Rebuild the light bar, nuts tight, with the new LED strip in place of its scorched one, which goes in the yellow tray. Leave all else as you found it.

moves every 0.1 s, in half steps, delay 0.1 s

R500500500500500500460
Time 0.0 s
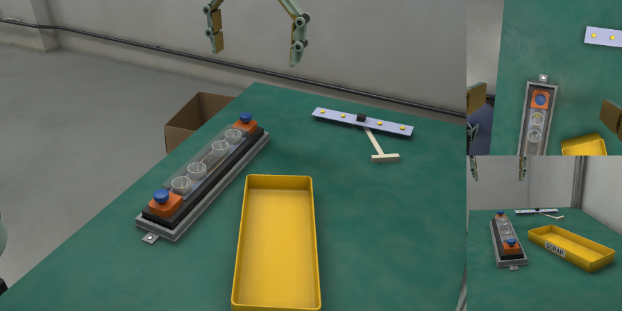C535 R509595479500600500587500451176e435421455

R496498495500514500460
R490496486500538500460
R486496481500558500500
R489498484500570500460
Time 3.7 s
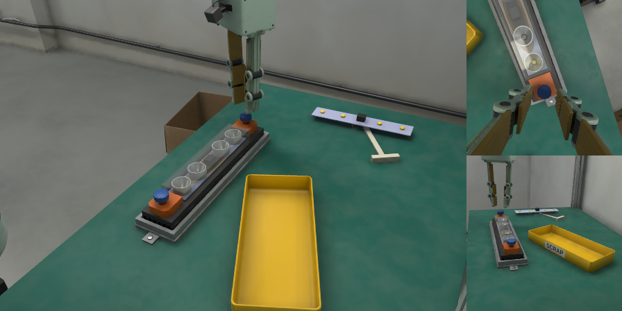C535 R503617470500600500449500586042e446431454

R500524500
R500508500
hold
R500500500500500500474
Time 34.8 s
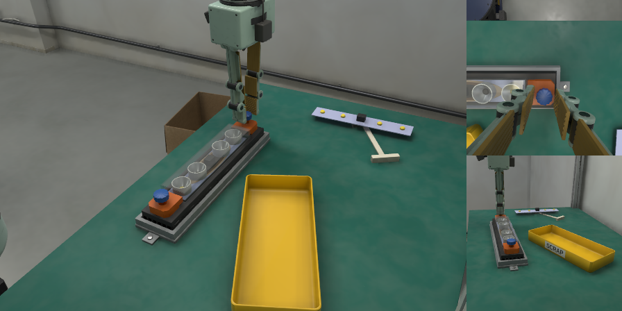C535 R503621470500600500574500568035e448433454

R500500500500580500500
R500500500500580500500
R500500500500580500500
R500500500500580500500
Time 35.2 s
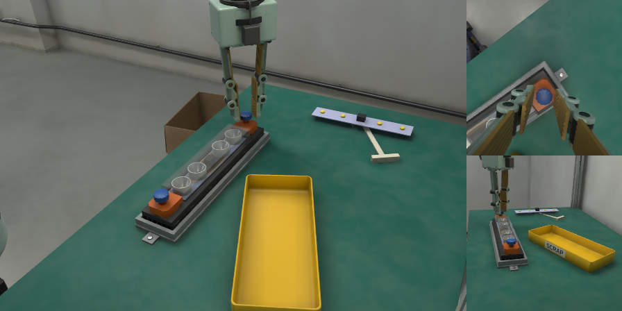C535 R503621470500600500599500513035e448433454

R500500500500580500500
R500500500500580500500
R500500500500580500500
R500500500500578500500
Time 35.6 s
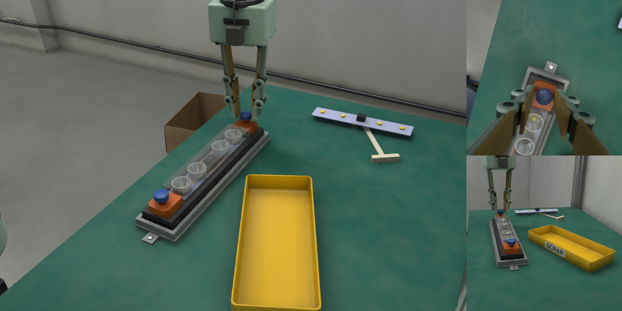C535 R503621470500600500588500453035e448433454

R500500500500578500500
R500500500500580500500
R500500500500580500500
R500500500500580500500
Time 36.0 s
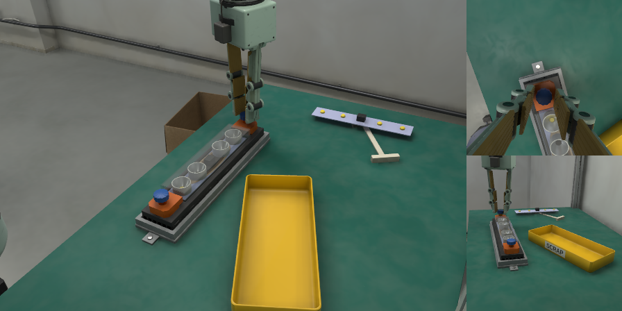C535 R503621470500600500546500411035e448433454

R500500500500580500500
R500500500500580500500
R500500500500580500500
R500500500500580500500
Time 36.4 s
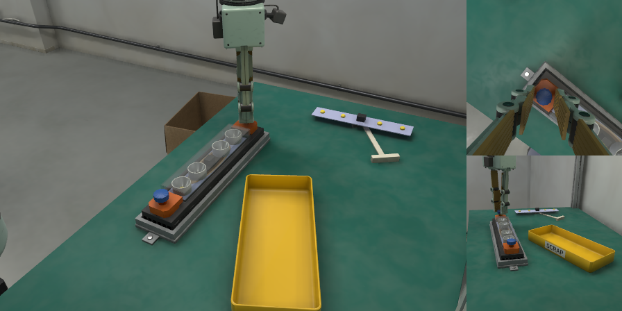C535 R503621470500600500486500401035e448433454

R500500500500580500500
R500500500500580500500
R500500500502580499500
R500500500502578499500
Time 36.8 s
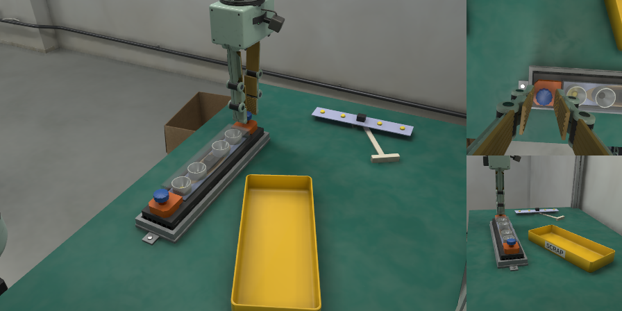C535 R503621470500600500431500427035e448433454

R500500500500578500500
R501500502500580500500
R500500500500580500500
R500500500500580500500
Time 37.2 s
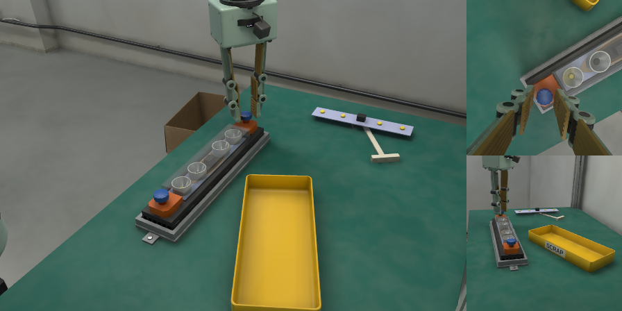C535 R503621470500600500402500480035e448433454

R500500500500576500500
R500500500500550500500
hold
hold
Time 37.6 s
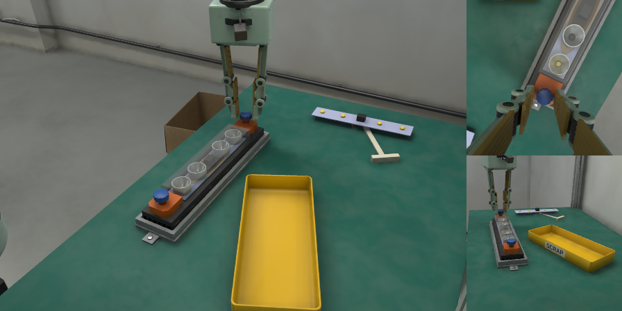C535 R503621470500600500403500525035e448433454

R500500500500498500485
hold
hold
hold
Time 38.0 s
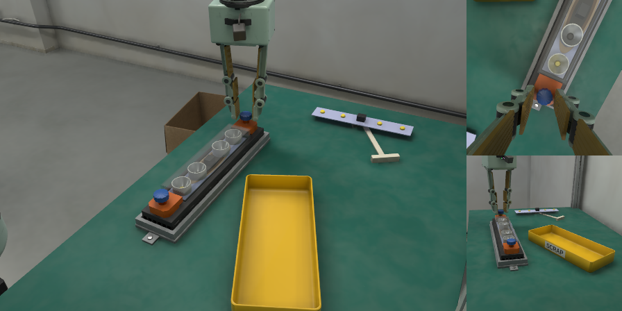C535 R503621470500600500403500525032e448433454

hold
hold
R500500500500496500494
R500500500500470500500
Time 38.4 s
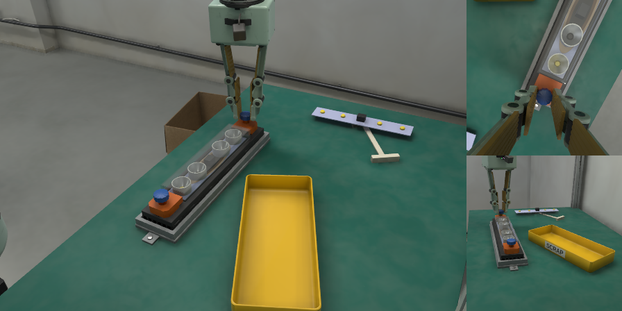C535 R503621470500600500403500524026e448433454

R500500500500438500500
R500500500500422500500
R500500500500420500500
R500500500500420500500
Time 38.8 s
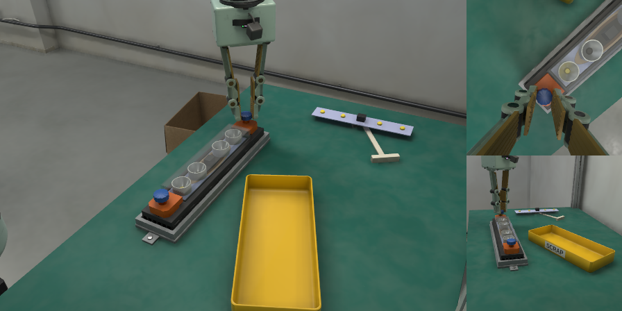C535 R502621470500600500404500471026e448433454

R500500500500420500500
R500500500500420500500
R500500500500420500500
R500500500500420500500
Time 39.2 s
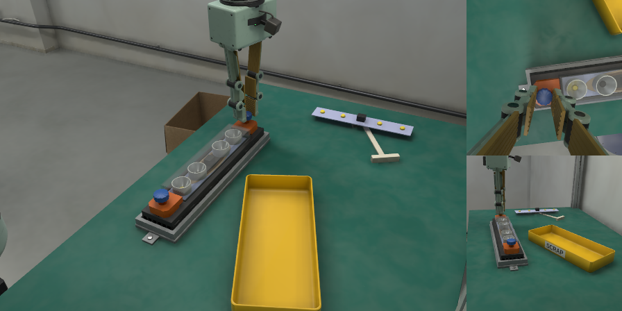C535 R502621470500600500433500426026e448433454

R500500500500420500500
R500500500500422500500
R500500500500420500500
R500500500500420500500
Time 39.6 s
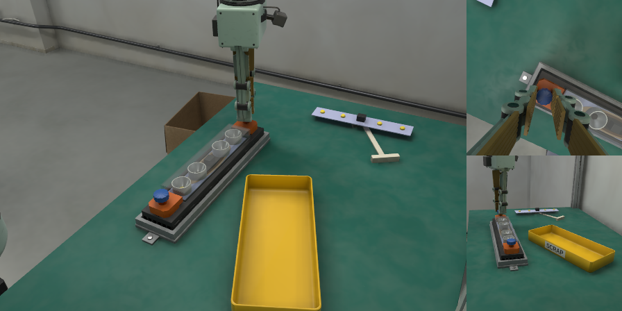C535 R502621470500600500496500400026e448433454

R500500500500420500500
R500500500500420500500
R500500500500420500500
R500500500500420500500
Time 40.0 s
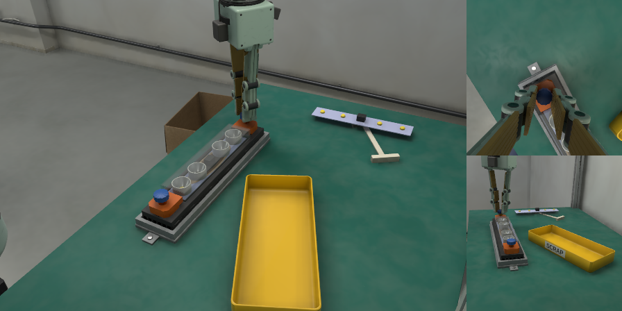C535 R502621470500600500547500412026e448433454

R500500500500420500500
R500500500500420500500
R500500500500420500500
R500500500500420500500
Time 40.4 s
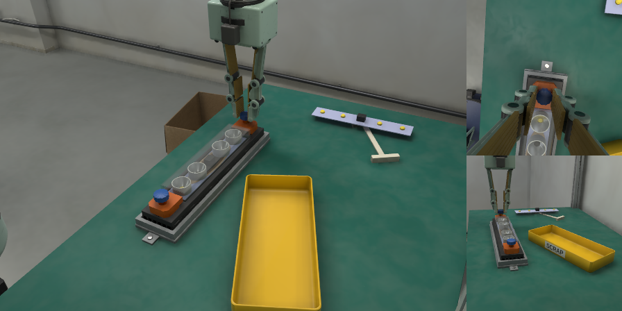C535 R503621470500600500593500462026e448433454

R500500500500420500500
R500500500500420500500
R500500500500420500500
R500500500500420500500
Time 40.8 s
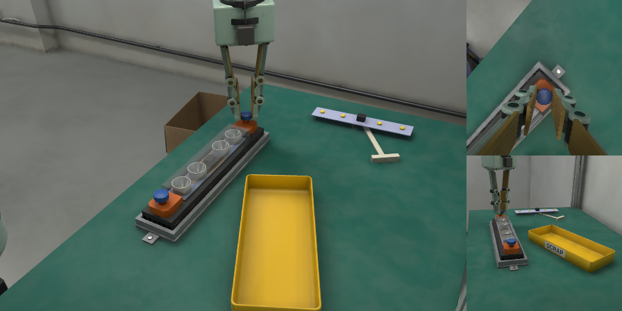C535 R503621470500600500597500523026e448433454

R500500500500420500500
R500500500500420500500
R500500500500420500500
R500500500500420500500
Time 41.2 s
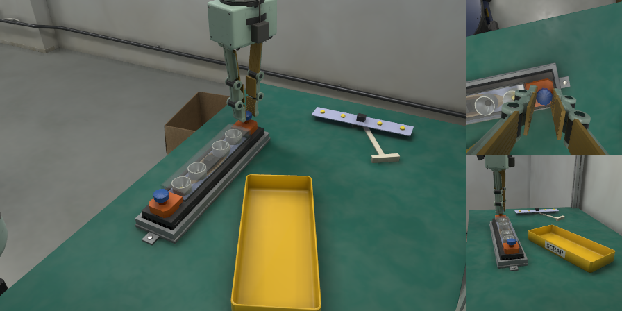C535 R503621470500600500567500575026e447433454

R500500500500420500500
R500500500500420500500
R500500500500420500500
R500500500500440500500
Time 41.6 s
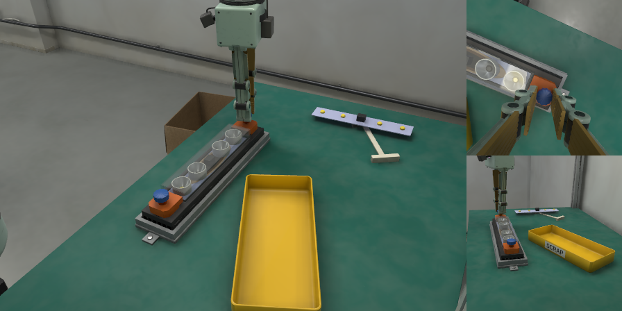C535 R503621470500600500511500599026e447433454

R500496500500472500500
hold
R500496500
hold
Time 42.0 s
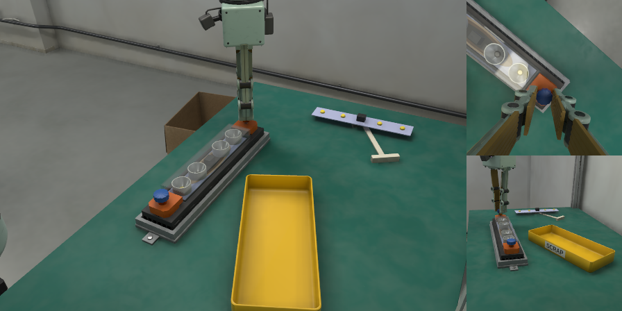C535 R503620470500600500499500600026e447432454

hold
hold
R500496500
R503488503500502500500
R511474518500512500500
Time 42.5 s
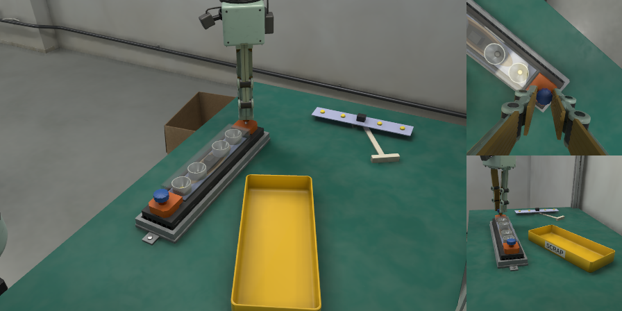C535 R503619470500600500499500600026e446432454

R520466534500526500500
R529474552501546502500
R539490566500564500500
R540508570500570500500
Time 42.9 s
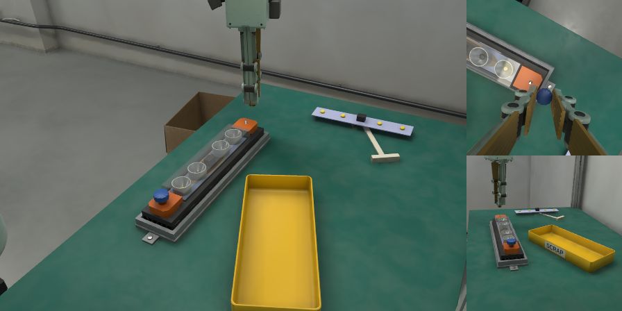C535 R508613478500600500526500597026e445431457

R537522569502572499500
R531542554501568498500
R523560537503562497500
R512558522503544495500
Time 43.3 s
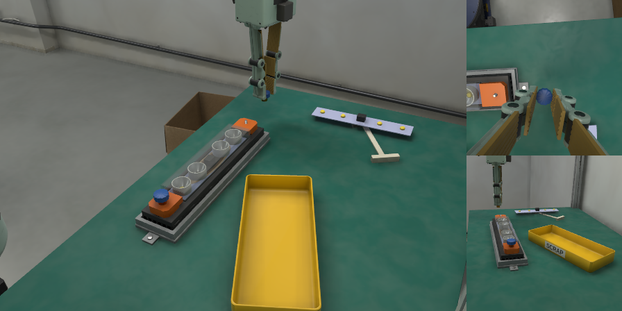C535 R515620492498600499571502570026e450439466

R504544507503522497500
R501522502
hold
hold
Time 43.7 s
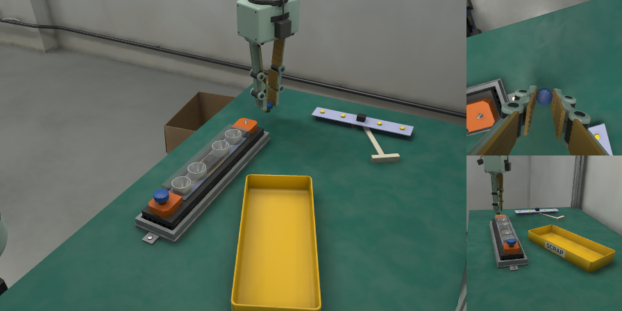C535 R516628494499600500581500559026e454446469

R499500498
hold
hold
R500510500
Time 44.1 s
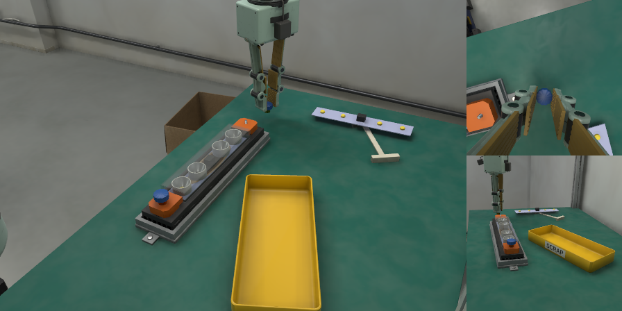C535 R516628493500600500581500559026e454446469

R500520500
R501528502
R500528500
R500524500
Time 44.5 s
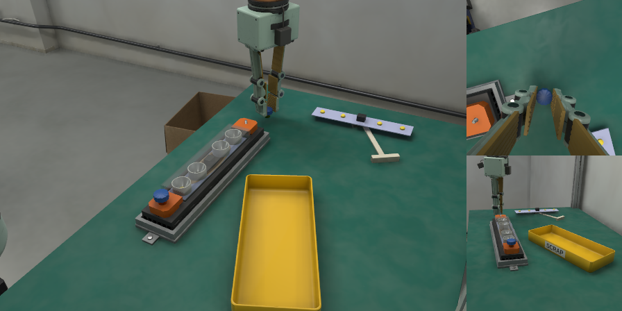C535 R516633493499600500581501559026e457449470

R500516500499502498516
R500506500
R500502500500500500500
hold
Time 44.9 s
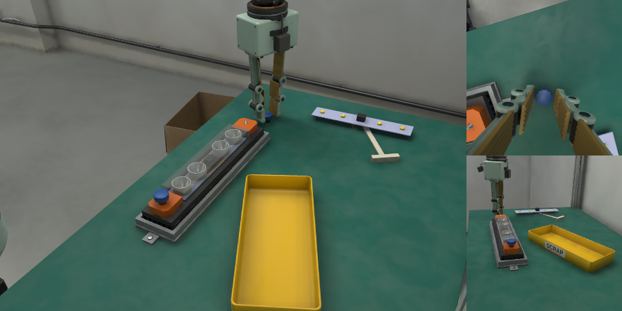C535 R516635493500600500581500558042e458451470

hold
hold
R500486500
R499468498500504500519
R496442493500524500500
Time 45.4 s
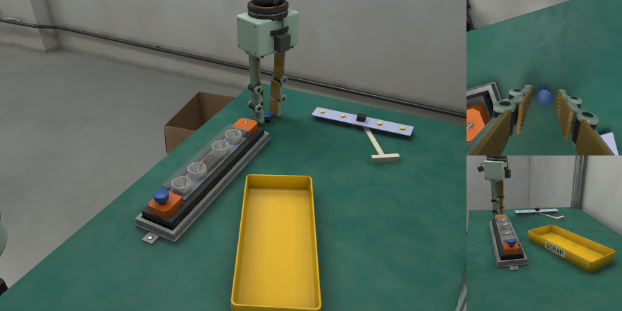C535 R516633493500600500581500558042e456448470

R492428486500546500500
R482430472500564500500
R476446457501576502500
R468470444499582502500
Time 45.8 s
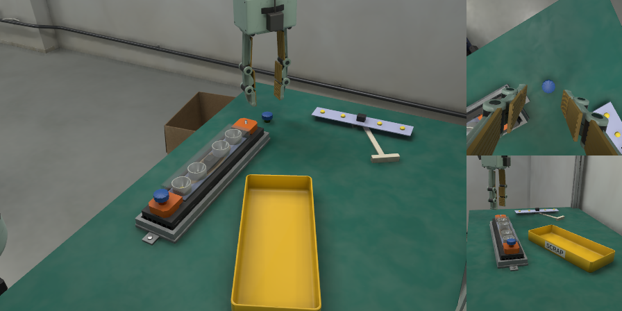C535 R513619489501600501597499523061e448437463

R464486437499582502500
R462498436499578502500
R464504435499570502500
R472508450499546502500
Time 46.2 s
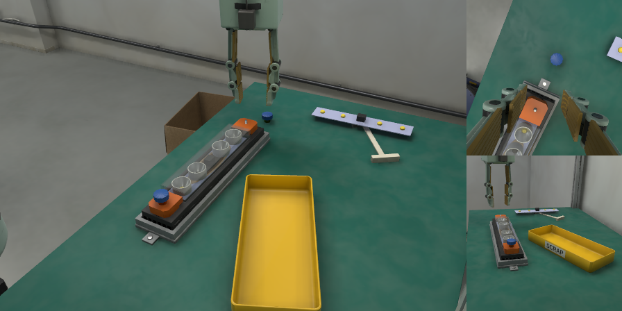C535 R506616475501600501593500463061e445431455

R481508468499520502500
R489506484
hold
hold
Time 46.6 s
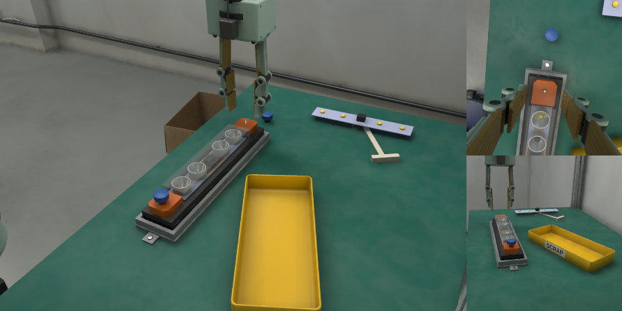C535 R502617469500600501586500449061e446430453

R501502502498500501500
hold
R500500500
R500502500
